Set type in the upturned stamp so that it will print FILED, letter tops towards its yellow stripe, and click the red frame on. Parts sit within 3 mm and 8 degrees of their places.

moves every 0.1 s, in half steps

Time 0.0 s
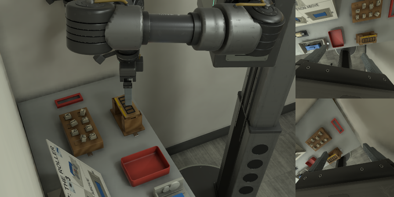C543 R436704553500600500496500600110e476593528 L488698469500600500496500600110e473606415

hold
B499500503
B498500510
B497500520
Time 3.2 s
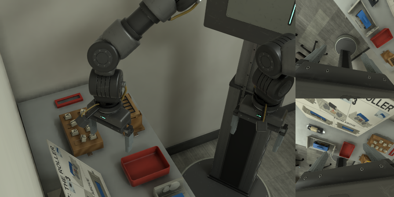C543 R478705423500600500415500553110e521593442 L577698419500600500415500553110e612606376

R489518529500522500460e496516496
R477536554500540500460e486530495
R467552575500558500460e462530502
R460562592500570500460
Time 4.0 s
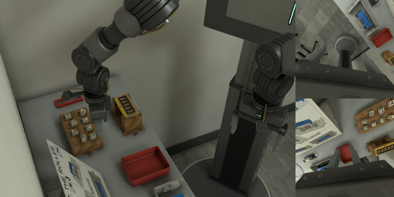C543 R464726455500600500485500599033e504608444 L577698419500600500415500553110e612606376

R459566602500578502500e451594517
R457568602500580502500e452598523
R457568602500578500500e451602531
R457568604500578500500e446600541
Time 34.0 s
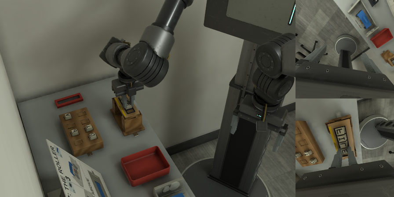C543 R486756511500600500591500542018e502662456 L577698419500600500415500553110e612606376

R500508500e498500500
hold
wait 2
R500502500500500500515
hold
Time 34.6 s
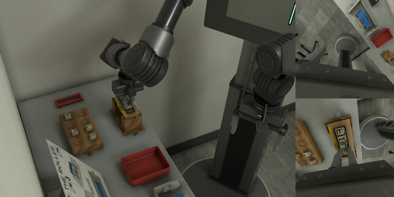C543 R486757511500600500591500542018e501662456 L577698419500600500415500553110e612606376

hold
hold
hold
hold
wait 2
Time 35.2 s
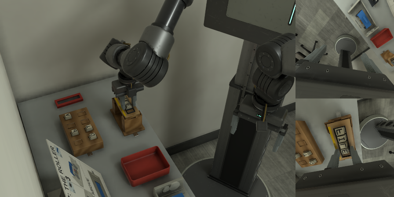C543 R486757511500600500591500542033e502662456 L577698419500600500415500553110e612606376

R500484500
R500472500
R496470498
R491478493
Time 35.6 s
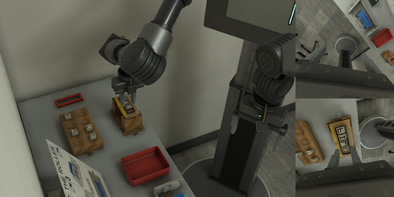C543 R485752511500600500591500542033e500660456 L577698419500600500415500553110e612606376

R474486476
R452494458
R428500436
R412502422
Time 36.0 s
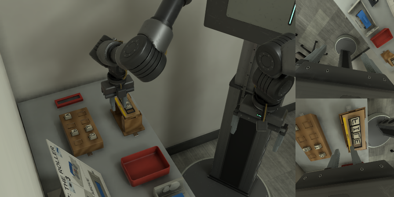C543 R475751502500600500591500542033e500655453 L577698419500600500415500553110e612606376

R404502415e487464491
R404506416e478470498
R415526430e477494510
R435548444e480518518
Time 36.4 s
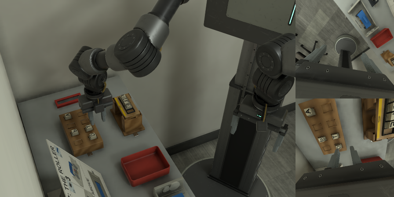C543 R457755486500600500591499542033e496650453 L577698419500600500415500553110e612606376

R461554465e488528519
R482544484e494528517
R493524495e497516510
R500510500e500506504
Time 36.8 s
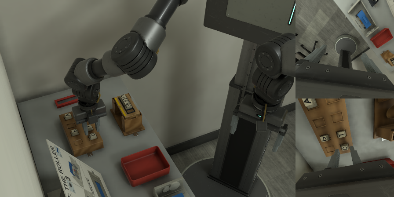C543 R453762482500600500591500542033e494655456 L577698419500600500415500553110e612606376

hold
hold
hold
R500512500
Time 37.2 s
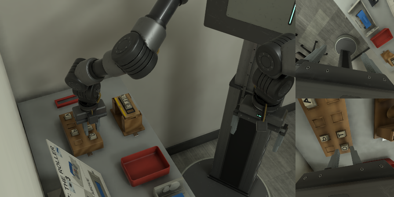C543 R453763482500600500591500542033e494655457 L577698419500600500415500553110e612606376

R500522500
R502526500
R502524500
R500514500
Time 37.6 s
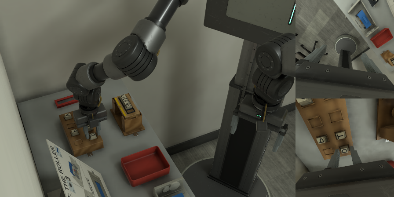C543 R453768482500600500591500542033e494658458 L577698419500600500415500553110e612606376

hold
hold
R500500500500500500467
hold
hold
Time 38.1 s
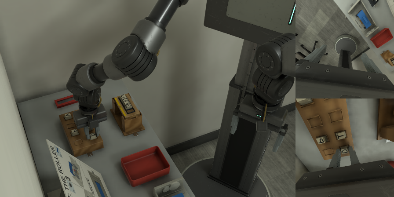C543 R453768482500600500591500542020e494658459 L577698419500600500415500553110e612606376

hold
hold
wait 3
R500484500
R500464500
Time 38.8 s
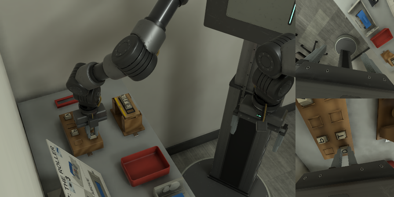C543 R453766482500600500591500542018e494658458 L577698419500600500415500553110e612606376

R502434500500504500500
R506412503500514500500
R515414511500538500500e499428470
R526434518500564500500
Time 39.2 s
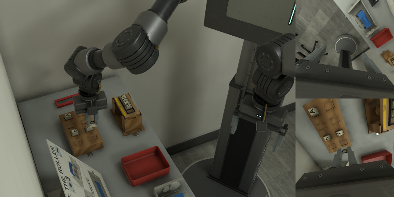C543 R455750483499600500597501526018e495647453 L577698419500600500415500553110e612606376

R536464525500590498500
R543486530500608498500
R545498532500616498500
R545500534500618500500
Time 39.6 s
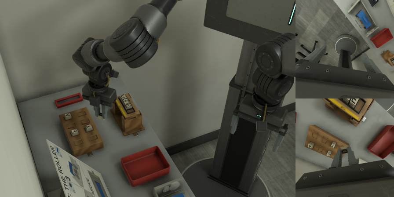C543 R463747489500600499589500454018e494641451 L577698419500600500415500553110e612606376

R545500532500616500500e506502497
R545500532502616500500e506506499
R545500532502618498500e510514499
R545500532500618500500e508516501
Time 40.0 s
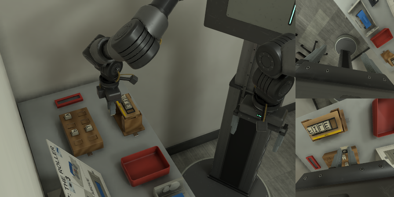C543 R472747496500600500527500404018e494641451 L577698419500600500415500553110e612606376

R545500532500618500500e504512502
R545500532500616500500e510520501
R545500534500618500500e510524503
R545500534500616500500
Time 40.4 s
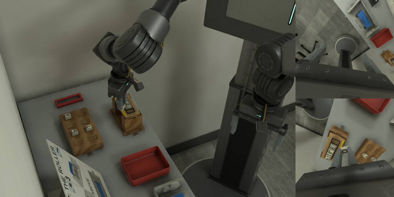C543 R481747502500600500449500414018e496645451 L577698419500600500415500553110e612606376

R541500528500606500500e507524505
R536500525500592498500e513530505
R524500518500564500500e509522505
R513502511500538500500
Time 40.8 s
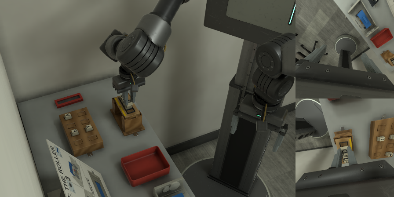C543 R487747507500600500411500454018e498650452 L577698419500600500415500553110e612606376

R506510503500516500500
R502520500
R500530500
R500534500500500500500
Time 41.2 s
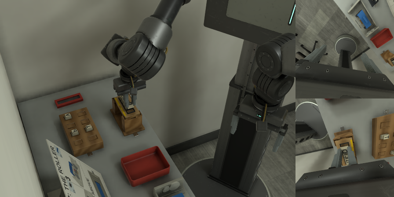C543 R488752507500600500409500458018e499653453 L577698419500600500415500553110e612606376

R500522500
hold
R500500500
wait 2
R500502500
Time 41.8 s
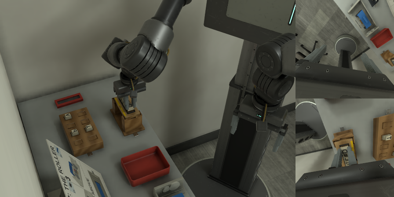C543 R488754507500600500409500458018e500655453 L577698419500600500415500553110e612606376

R500506500
R500508500
R500510500
R500510500
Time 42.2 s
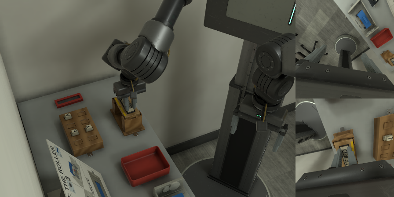C543 R488756507500600500409500458018e501656453 L577698419500600500415500553110e612606376

R500510500
R500508500
hold
hold
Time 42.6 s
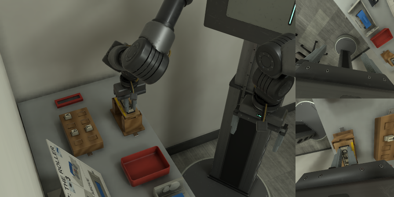C543 R488757507500600500409500458018e502657454 L577698419500600500415500553110e612606376

R500502500500500500515
hold
hold
hold
hold
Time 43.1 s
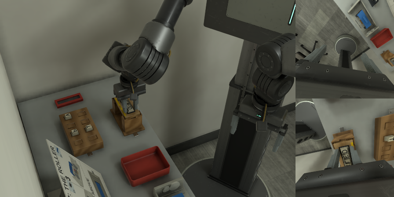C543 R488757507500600500409500458033e502657454 L577698419500600500415500553110e612606376

hold
R500484500500500500527
R500472500
R496470502500498500500
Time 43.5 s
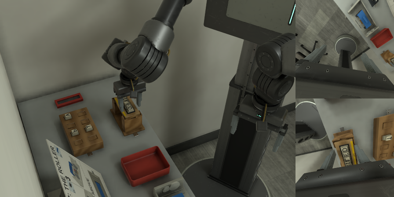C543 R488754507500600500409500458060e501655453 L577698419500600500415500553110e612606376

R491478507500494500500
R469486517500480500500
R446494529500462500500
R420500544500444500500
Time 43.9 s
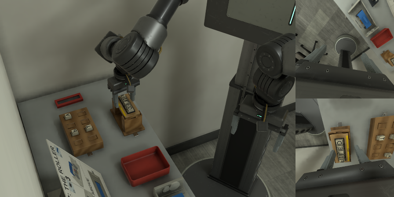C543 R480751511500600500418500442060e494654456 L577698419500600500415500553110e612606376

R400502553500434500500
R391500558500426500500
R391498558500424500500
R391498560500424500500
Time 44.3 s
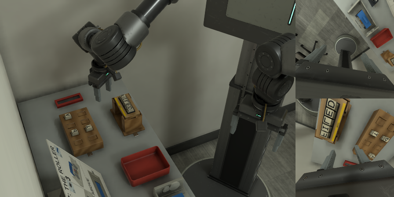C543 R459751522500600500457500410060e479656468 L577698419500600500415500553110e612606376

R393498558500426500500
R391500558498426500500
R393500558500426500500e437498584
R393502558500426502500e438490588
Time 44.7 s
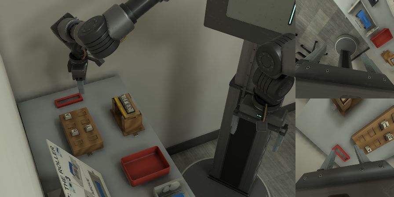C543 R437751534501600500507500400060e467658484 L577698419500600500415500553110e612606376

R397506554498430502500e448498589
R418528546500442502500e466520586
R439554532500458502500e487536576
R467582515500476502500e506554566
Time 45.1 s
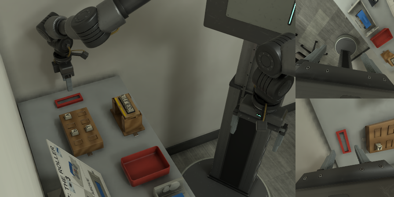C543 R421759542500600500542500409060e459661501 L577698419500600500415500553110e612606376

R488598505
R500584498
R502558498
R502528498
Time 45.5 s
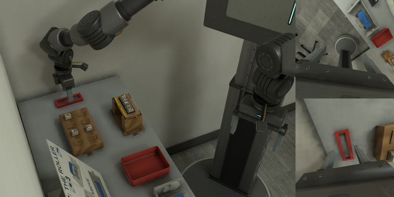C543 R420773542500600500544500410060e461670511 L577698419500600500415500553110e612606376

hold
hold
hold
hold
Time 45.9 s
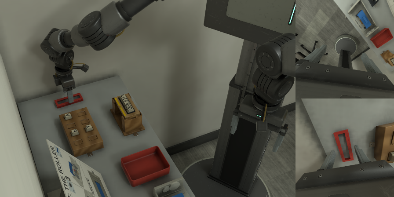C543 R421774542500600500544500410060e462671511 L577698419500600500415500553110e612606376

R500512500
R500524498
R500528500
R498524500
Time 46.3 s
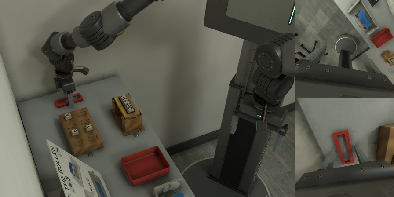C543 R421778542500600500544500410060e462672514 L577698419500600500415500553110e612606376

R500514500
hold
hold
R500500500500500500460
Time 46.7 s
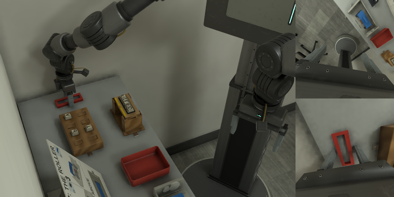C543 R421779542500600500544500410060e463673515 L577698419500600500415500553110e612606376

R500500500500500500460
R500500502500500500460
R500500500500500500460
R500500500500500500490
R500500500500500500490
R500500500500500500490
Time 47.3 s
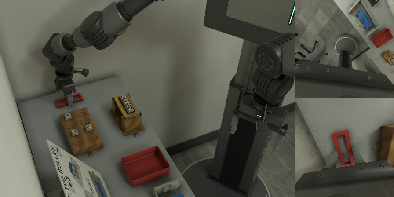C543 R420780542500600500544500410043e463673516 L577698419500600500415500553110e612606376

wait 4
R500484500
R500464500
R500430500
R504402500500502500500
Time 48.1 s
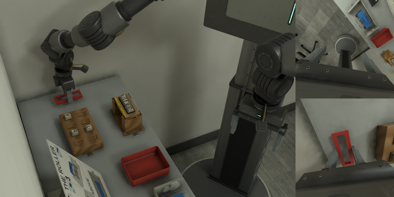C543 R420773542499600500544500410043e462670510 L577698419500600500415500553110e612606376

R514386495500508500500
R529390487500520498500
R554414477500538498500
R577444467500556498500e507442421
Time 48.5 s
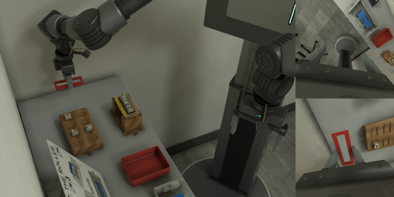C543 R426752540499600500532500405043e461660496 L577698419500600500415500553110e612606376

R595474459500568498500e515450422
R604490456500574498500
R608500456500576498500e542492430
R606500456500576498500e546498433
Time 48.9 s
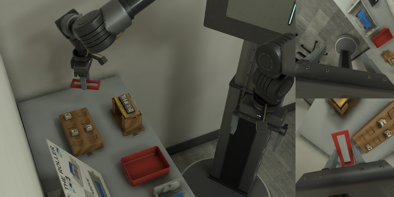C543 R445748532499600500483500401043e466653481 L577698419500600500415500553110e612606376

R604500456500574498500
R604500456500574498500
R606502456500576498500
R604500456500574498500e559502444
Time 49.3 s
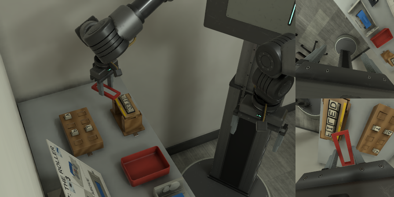C543 R466749523499600500436500423043e475652469 L577698419500600500415500553110e612606376

R595500459500568498500e569514447
R581500466500558500500e576526453
R556500477500540500500e557520469
R533502487500524500500e535512483
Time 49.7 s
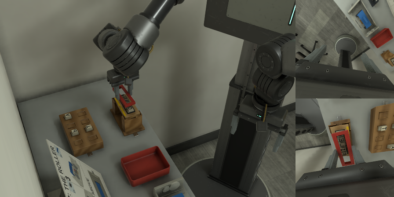C543 R482748516499600500411500454043e489655460 L577698419500600500415500553110e612606376

R512510495e516510497
R502522500
R498530500
R500534500e524532504
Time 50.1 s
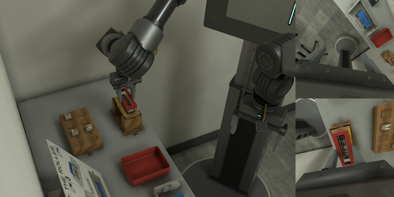C543 R484752516500600500409500458043e492658459 L577698419500600500415500553110e612606376

R502524498e524528504
R502508500500500500500e512514501
Re502504502
hold
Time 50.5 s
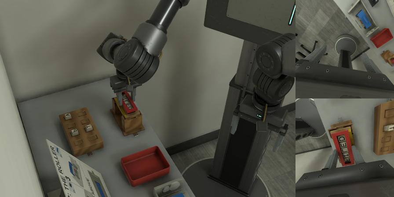C543 R484755515500600500409500458043e495662459 L577698419500600500415500553110e612606376

hold
R500502502498502498500
R500504502494502497500
R500506502492502497500
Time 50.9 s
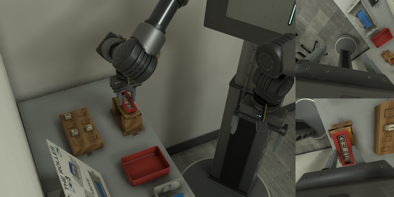C543 R484755516501600498409500459043e493662461 L577698419500600500415500553110e612606376

R498510500
R498510500
R502506498502500500500
R504502498504500502500
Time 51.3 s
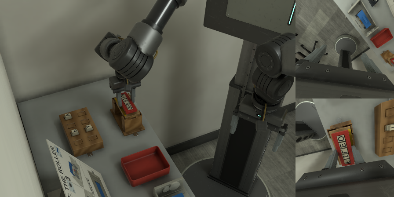C543 R484757516502600496409500459043e492663462 L577698419500600500415500553110e612606376

R502504498506500503500
hold
R500504500504500502500
hold
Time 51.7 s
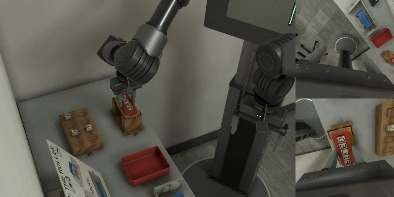C543 R484758515500600499409500460043e496664460 L577698419500600500415500553110e612606376

hold
hold
R500504500
R500510500
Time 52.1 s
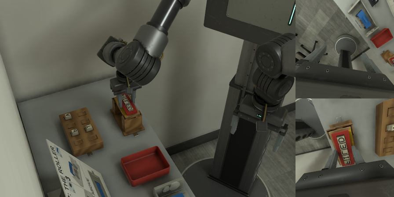C543 R484758516500600500409500460043e496664460 L577698419500600500415500553110e612606376

R500514500
R500520500
R500522500
R500524500
hold
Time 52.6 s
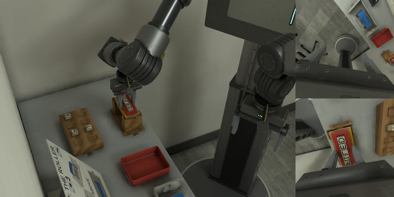C543 R484759515500600500409500460043e497664460 L578698419500600500415500553110e612606376

R500522500
R500514500
R500506500
R500502500
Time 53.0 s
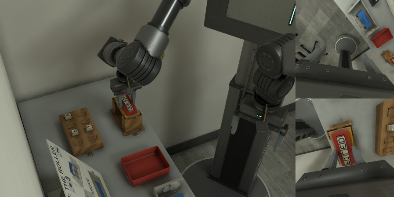C543 R484758515500600500409500460043e497664460 L577698419500600500415500553110e612606376

R500498500
R500496500
hold
hold
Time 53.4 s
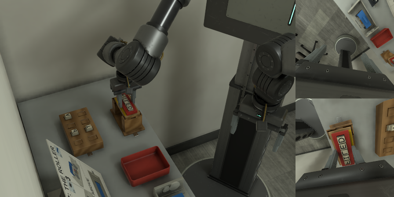C543 R484758515500600500409500459043e496664460 L577698419500600500415500553110e612606376

hold
R500502500
R500506500500500500523
hold
hold
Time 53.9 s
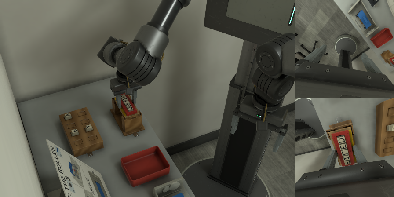C543 R484759515500600500409500459058e497664460 L577698419500600500415500553110e612606376

hold
hold
hold
R500498500
